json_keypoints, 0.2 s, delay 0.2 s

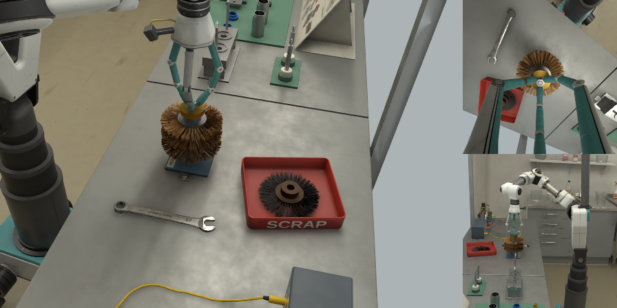R 467 23 168, 0 1 -100, -18 98 1, 16, tips 0 -14 199, 13 7 199, -12 7 199. Base. Camera 764 -742 767, -19 72 -67, 95 32 7
{"arm": {"points": [466.8, 21.9, 288.1, 470.4, 5.1, 168.0, 464.0, 40.1, 168.2], "thumb": [0.0, -13.8, 199.1], "index": [12.8, 7.5, 199.5], "middle": [-12.2, 6.6, 199.5]}, "base": [0.0, 0.0, 0.000]}

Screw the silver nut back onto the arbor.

{"arm": {"points": [467.1, 21.6, 287.4, 484.5, 10.0, 167.4, 450.7, 34.5, 167.4], "thumb": [0.0, -17.3, 198.9], "index": [15.3, 8.9, 199.0], "middle": [-15.4, 8.3, 198.8]}}
